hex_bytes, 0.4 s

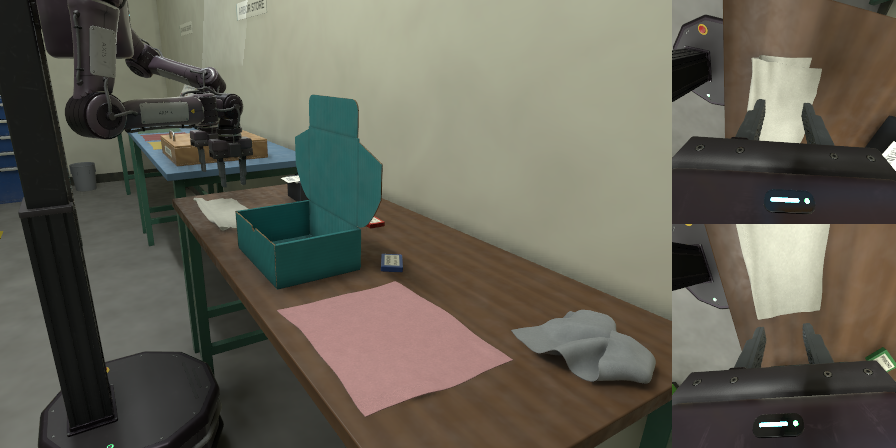R -292 311 1264, 0 100 0, 87 -1 49, 45. L -414 317 1494, 0 100 0, 81 0 58, 45. Base. Camera 446, 0 33 94, 100 0 0

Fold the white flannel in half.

62B7607B68008008009697127D186B806800531855800800800
